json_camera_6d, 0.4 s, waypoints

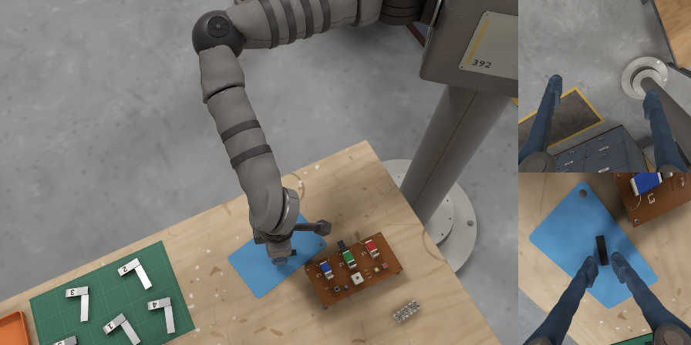R 43 175 1079, 7 45 89, 13 88 -45, 22. L 922 125 737, 7 44 89, -95 -24 19, 124. Camera 1925, -7 -44 -89
{"right": {"position": [0.043, 0.175, 1.079], "rotation": [0.990, -0.144, -0.005, 0.127, 0.883, -0.451], "gripper": 0.022}, "left": {"position": [0.922, 0.125, 0.737], "rotation": [-0.296, 0.864, -0.406, -0.952, -0.236, 0.192], "gripper": 0.124}}

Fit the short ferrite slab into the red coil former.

{"right": {"position": [0.044, 0.182, 1.095], "rotation": [0.991, -0.137, -0.009, 0.118, 0.885, -0.451], "gripper": 0.022}, "left": {"position": [0.922, 0.125, 0.737], "rotation": [-0.296, 0.864, -0.406, -0.953, -0.237, 0.192], "gripper": 0.124}}
